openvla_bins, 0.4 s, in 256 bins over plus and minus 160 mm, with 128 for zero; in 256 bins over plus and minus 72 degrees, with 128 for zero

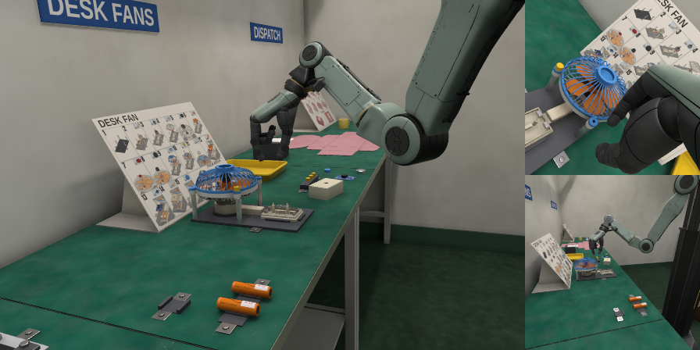R 21 -54 1054, 3 97 26, -100 5 -5, 15, tips 19 32 149, 20 80 150, 8 52 90, -13 48 80. Base. Camera 1156, -6 -97 -25

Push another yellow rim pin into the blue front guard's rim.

167 112 185 128 146 132 32 128 128 128 128 128 128 128 128 128 128 128 128 128 128 128
